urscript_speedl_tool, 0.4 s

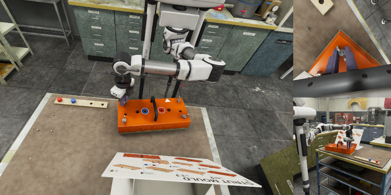R -57 551 434, -1 100 -1, 48 1 88, 16. Base. Camera 649, 7 76 65, 100 -10 0

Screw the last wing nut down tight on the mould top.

speedl(in_tool([0.000, 0.001, 0.000, -0.01, 0.01, 1.01]), a=5)
rq_move(255)
set_base([0.000, 0.000, 0.000])
